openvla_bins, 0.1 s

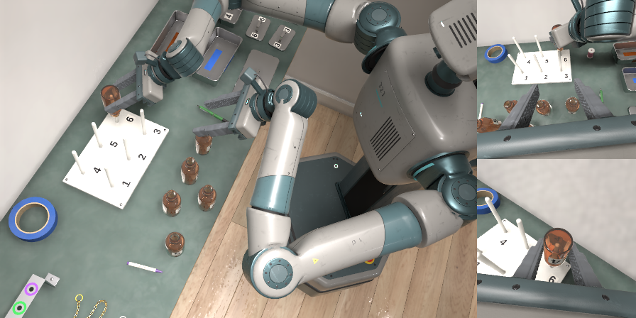R -338 -157 1197, -81 32 49, -11 -90 41, 47. L -80 -98 1081, -75 8 66, 30 -85 44, 70. Camera 1173, 12 -43 -90

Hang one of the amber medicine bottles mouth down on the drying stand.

128 129 130 128 128 128 69 128 128 128 128 128 128 140
